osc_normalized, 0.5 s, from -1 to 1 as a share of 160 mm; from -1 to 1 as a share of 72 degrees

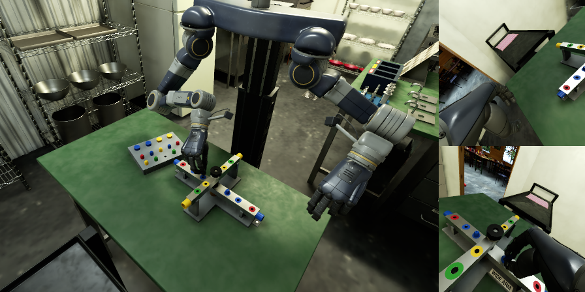R 384 6 935, 8 27 -96, 99 7 11, 5, tips 15 34 124, 24 54 126, 6 55 126, -10 43 56, -22 41 51. L 442 377 1058, 0 -1 -100, -94 35 -1, 37, tips 15 -21 125, 23 -72 125, 6 -73 125, -10 -40 66, -21 -39 60. Base. Camera 881 301 1527, -69 -33 -64, -48 88 6

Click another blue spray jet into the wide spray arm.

[0.000, -0.007, -0.007, 0.000, 0.000, 0.000, 1.00, 0.000, 0.000, 0.000, 0.000, 0.000, 0.000, 0.000, 0.000, 0.000, 0.000, 0.000, 0.000, 0.000, 0.000, 0.000, 0.000, 0.000, 0.000, 0.000, 0.000, 0.000, 0.23, 0.000, 0.000, 0.000, 0.000, 0.000, 0.000, 0.000, 0.000, 0.000, 0.000, 0.000, 0.000, 0.000, 0.000, 0.000, 0.000, 0.000, 0.000]
